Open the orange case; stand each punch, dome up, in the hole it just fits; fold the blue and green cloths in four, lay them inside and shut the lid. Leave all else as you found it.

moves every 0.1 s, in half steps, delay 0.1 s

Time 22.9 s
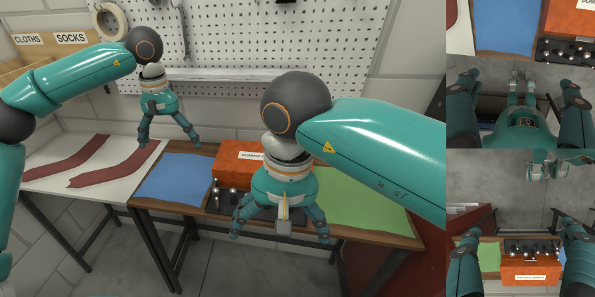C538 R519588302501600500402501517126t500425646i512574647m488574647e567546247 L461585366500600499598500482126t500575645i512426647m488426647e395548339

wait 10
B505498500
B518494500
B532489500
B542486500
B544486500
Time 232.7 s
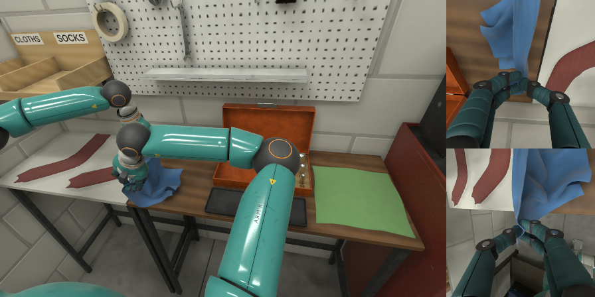C538 R424619364457585530586549486000t500494647i512505648m488504647e522577334 L430619400507598519403503522000t500506643i512494645m488494645e360563351

R486518499 L488520505
hold
hold
hold
hold
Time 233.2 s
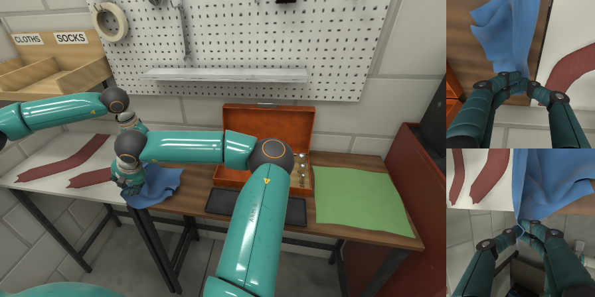C538 R422621364457585530586549486000t500494647i512505648m488504647e521578335 L428621401507598519403503522000t500506643i512494645m488494645e359564351

hold
hold
hold
hold
Lt500489494i500510495m500509495
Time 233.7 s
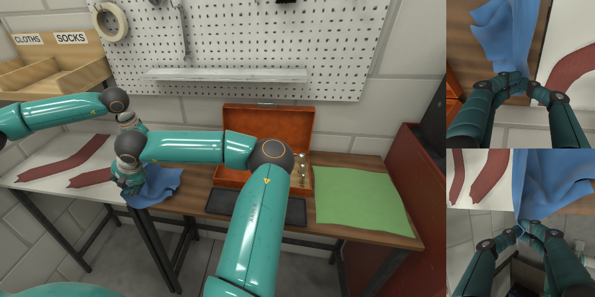C538 R422621364457585530586549486000t500494647i512505648m488504647e521578335 L428621401507598519403503522000t500506643i512494645m488494645e359564351

Lt500501499i500498499m500497499
Lt500519502i500482501m500481501
Lt500527503i500477502m500477502
R500500500 Lt500527503i500476502m500476502
R500500502500500500500 Lt500515501i500486501m500486501
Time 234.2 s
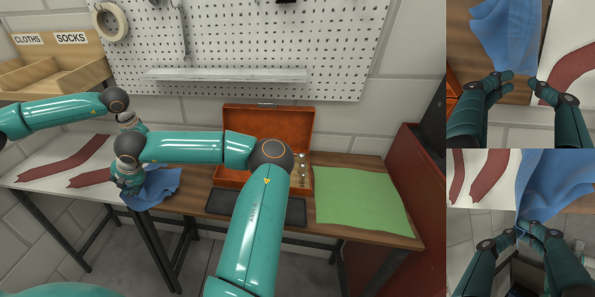C538 R422621363457585530586549486000t500495647i512504648m488504647e521578335 L428621401507598520403503522031t500525645i512477646m488477646e359564351

Lt500505500i500493500m500493500
hold
R508492500 L498496500502504498500
R526474501 L494486502506514492500
R540456500 L490480502507524486500
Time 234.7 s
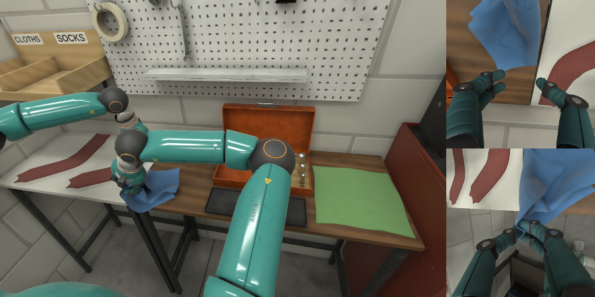C538 R424619364457585530586549486000t500495647i512504648m488504647e523577334 L428620401511597521404505527050t500534646i512467647m488467647e357564351

R542450502 L488478503509526484500
R540448504500498498500 L488480503509526482500
R540448504502494494500 L488482501509526482500
R538448506504488490500 L490484500511526483500
R534448506505486488500 L490486498511528483500
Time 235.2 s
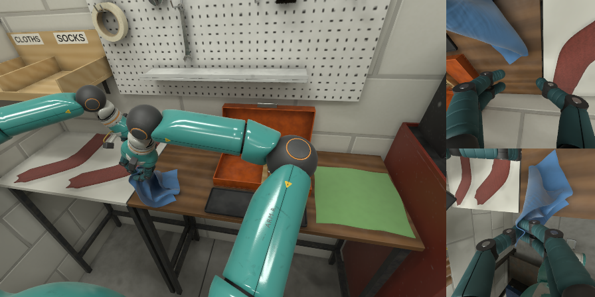C538 R436605364458586529589546491000t500495647i512504648m488504647e530572328 L425614402532591525415516551050t500534646i512467647m488467647e343568347

R532448506505484488500 L490488496509528484500
R530450509505484486500 L490490496509526484500
R530450509505484486500 L490492496509526484500
R528452509505484486500 L490494494509526484500
R524454509505484486500e492472490 L490494494509526482500
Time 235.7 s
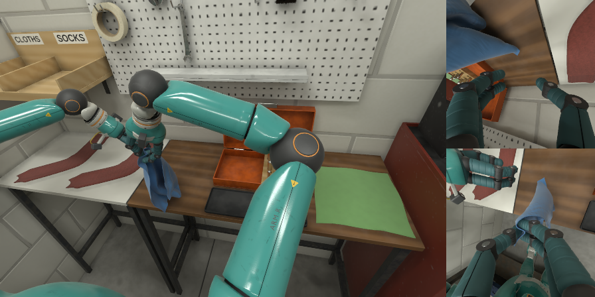C538 R445591366465590528594534507000t500495647i512504648m488504647e530566326 L423611401552583522434522572050t500534646i512467647m488467647e333573343

R522458509505484486500 L492496492509526482500
R520460507505484486500 L492496492509526484500
R518462507505484486500 L492498492511526483500
R516464507505484486500 L492500490511526483500
R514466507505484488500 L492500490509528484500
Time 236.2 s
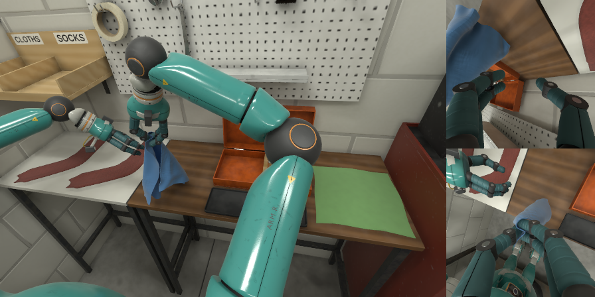C538 R450580368473592527595521523000t500495647i512503647m488504647e526560324 L421610398569571514458523588050t500534646i512467647m488467647e326579339

R514468507505484488500 L494500490509528482500
R512472507507484486500 L496504490509526482500e488518495
R510474506507484486500 L494504490509526484500
R508476506505484486500 L493504488509526484500
R508480506505484486500 L495506488511528483500
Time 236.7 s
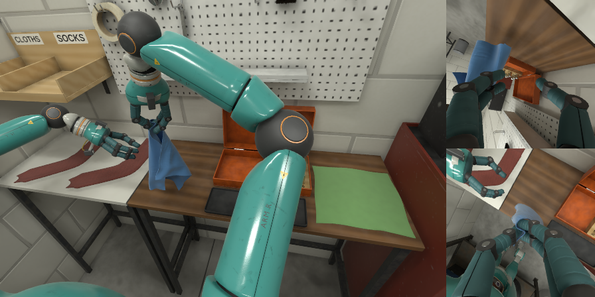C538 R454573370479594528592509537000t500495647i512503647m488504647e523556324 L420610395581559502483521596050t500534646i512467647m488467647e323584338

R506484506505484486500 L495506488511528483500
R504484504505484486500 L497506488509526484500
R504486502505484486500 L497506488509526484500
R502490502505484486500 L497508488509526484500
R502492504505484488500 L499508488509526484500
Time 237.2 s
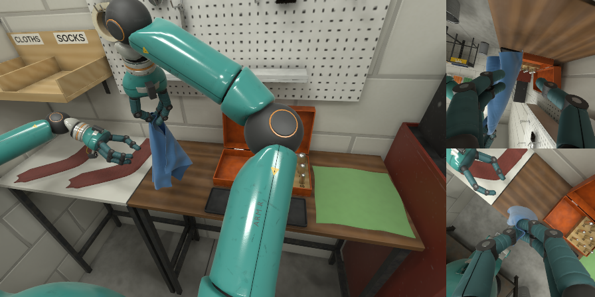C538 R455568371488594530586495551000t500495646i512503647m488504647e518553324 L419612392588546486510512599050t500534646i512467647m488467647e323590340

R500492502505484488500 L499508488509528484500
R502494502505484486500 L499508488511528483500
R500496500505486488500 L499508488509522486500
L500504494504512492500
R500500500
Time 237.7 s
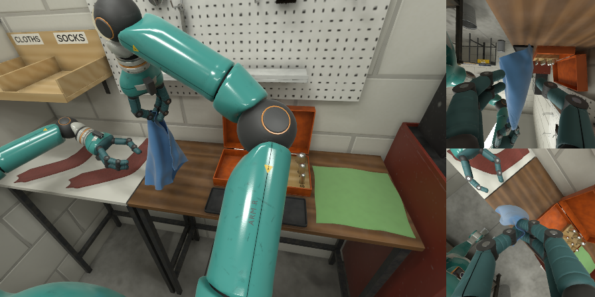C538 R455567371494594534577483562000t500495646i512503647m488504647e516551323 L418613388588534468534500594050t500534646i512467647m488467647e326598344

hold
hold
hold
hold
hold
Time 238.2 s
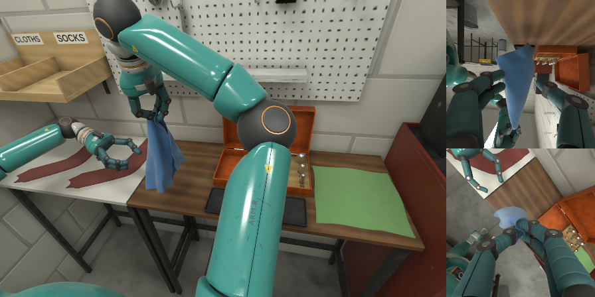C538 R456567371494594534577483562000t500495646i512503647m488504647e516551323 L418613388588534468534500594050t500534646i512467647m488467647e327598344

hold
hold
hold
hold
hold
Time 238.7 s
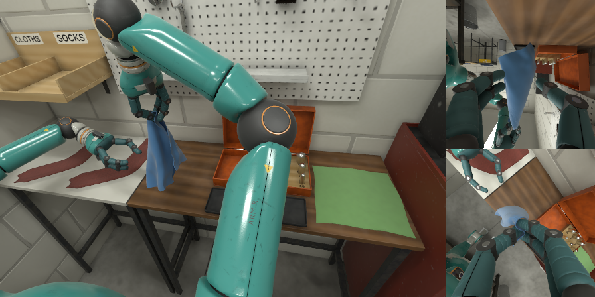C538 R456567371494594534577483562000t500495646i512503647m488504647e516551323 L418613388588534468534500594050t500534646i512467647m488467647e327598344

hold
hold
hold
hold
hold
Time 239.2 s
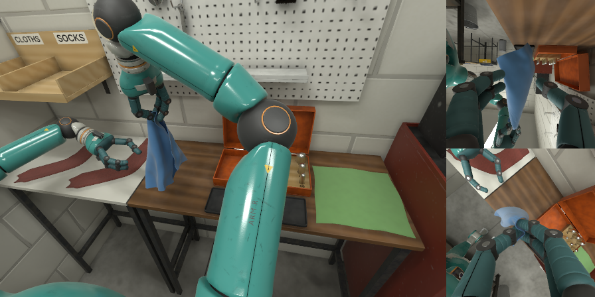C538 R456567371494594534577483562000t500495646i512503647m488504647e516551323 L418613388588534468534500594050t500534646i512467647m488467647e327598344

hold
hold
hold
hold
hold
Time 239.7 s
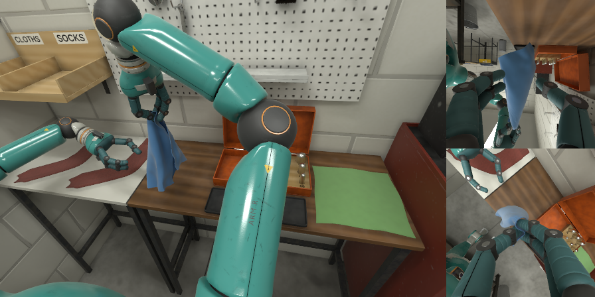C538 R456567371494594534577483562000t500495646i512503647m488504647e516551323 L418613388588534468534500594050t500534646i512467647m488467647e327598344

hold
hold
hold
hold
hold
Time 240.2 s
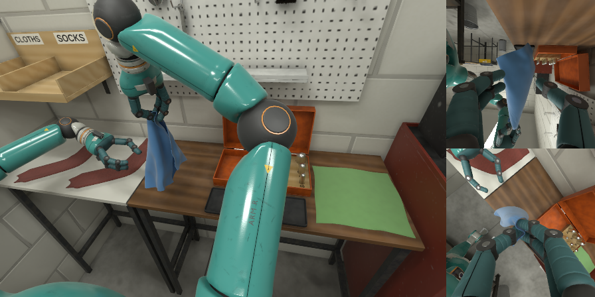C538 R456567371494594534577483562000t500495646i512503647m488504647e516551323 L418613388588534468534500594050t500534646i512467647m488467647e327598344

hold
hold
hold
hold
hold
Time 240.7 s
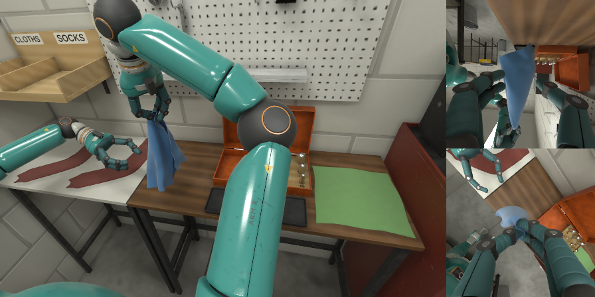C538 R456567371494594534577483562000t500495646i512503647m488504647e516551323 L418613388588534468534500594050t500534646i512467647m488467647e327598344

hold
hold
hold
hold
hold
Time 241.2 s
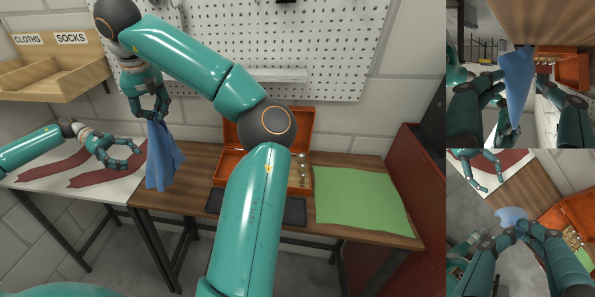C538 R456567371494594534577483562000t500495646i512503647m488504647e516551323 L418613388588534468534500594050t500534646i512467647m488467647e327598344

hold
R500500510500512500500 L504496492500490498500
R503502518500524500500 L505492486500482496500
R501502522500528500500 L503488484500478496500
R503504522500528500500 L505488484500478494500
R503504522500530500500 L507490484502478494500
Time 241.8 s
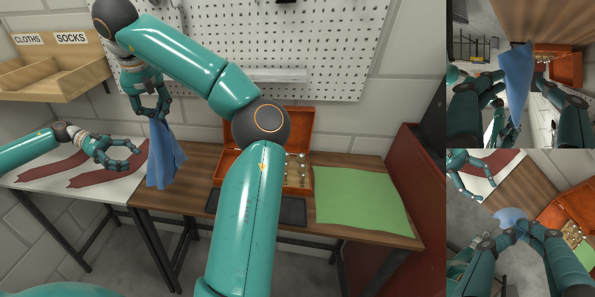C538 R456567375498594534585483550000t500495646i512503647m488504647e513551324 L419612386592532478523500597050t500534646i512467647m488467647e321596339

R503502524500530500500 L509492486502478496500
R501502524502528498500 L509490486500478496500
R503502522502528498500 L507492486500478494500
R503504522500528500500 L509492488500478494500
R503504522500528500500 L511492487500480496500
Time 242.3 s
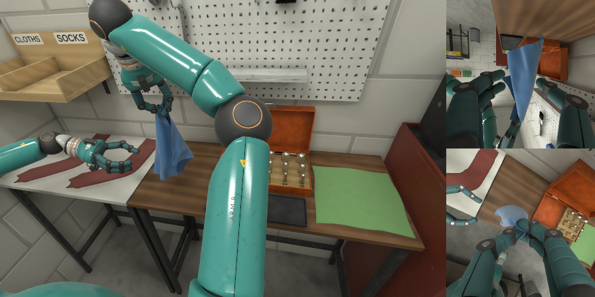C538 R457568381509594533596483523000t500495646i512503647m488503647e504549325 L422609382596527500500499600050t500534646i512467647m488467647e312592328

R503504524500528500500 L511492487500480496500
R503502524502528500500 L511492487500478494500
R503502522502528500500 L512494489500478494500
R503502522500528500500 L514494489500478496500
R503502524500528500500 L514494491500478496500
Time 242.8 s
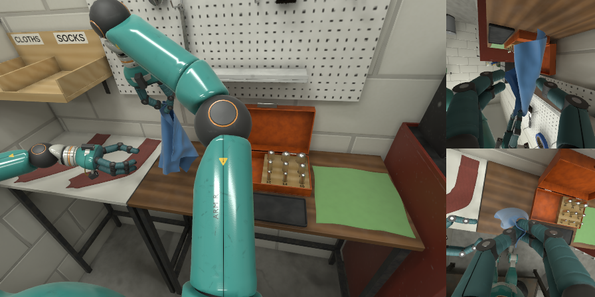C538 R458569387517594530599483499000t500495646i512503647m488503646e498550326 L425607379596524518482500598050t500534646i512467647m488467647e310589324

R503502522502526500500 L514494491500480496500
R501502512502518500500 L508496494500488496500
hold
hold
hold
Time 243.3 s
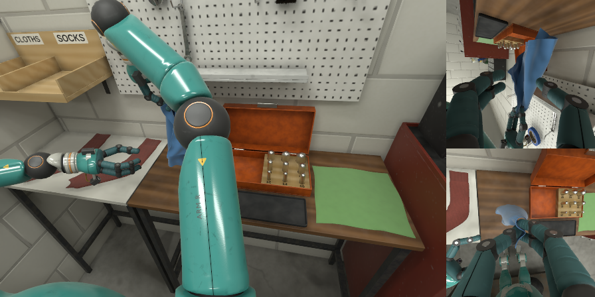C538 R459569391522594527597483481000t500495646i512503647m488503646e490550327 L428606378593521531468501595050t500534646i512467647m488467647e309585322

hold
hold
hold
hold
hold
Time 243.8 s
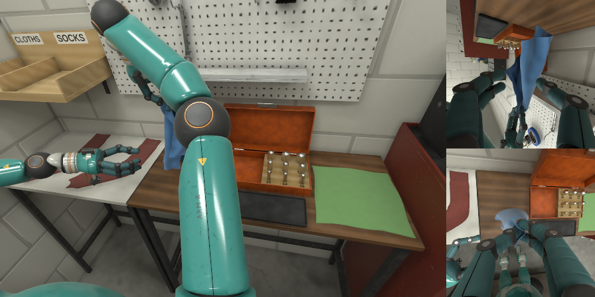C538 R459569391522594527597483481000t500495646i512503647m488503646e490550327 L428606378593521531468500595050t500534646i512467647m488467647e309585322

hold
hold
hold
hold
hold
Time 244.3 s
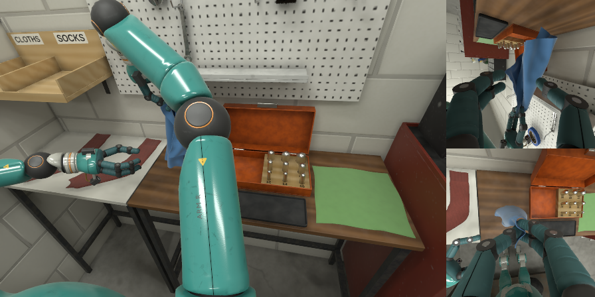C538 R459569391522594527597483481000t500495646i512503647m488503646e490550327 L428606378593521531468500595050t500534646i512467647m488467647e309585322

hold
hold
hold
hold
hold
